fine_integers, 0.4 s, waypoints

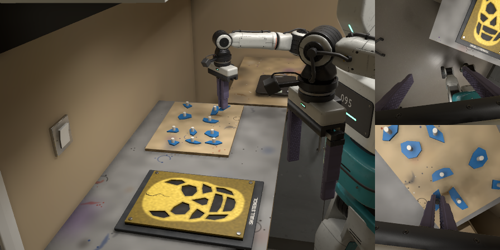R 287 -587 67, 0 0 -100, 32 -95 0, 11. L 374 234 289, 0 0 -100, 0 -100 0, 128. Base. Camera 754 873 779, -19 -87 -46, -97 24 -6
28660,-58675,6721,31003,5027,30,1061,37377,23377,28931,31406,34,3,12800,0,0,0

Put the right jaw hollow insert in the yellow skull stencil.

33067,-45530,7256,31410,-571,33,0,37382,23376,28930,31404,32,4,12800,-10,6,-1
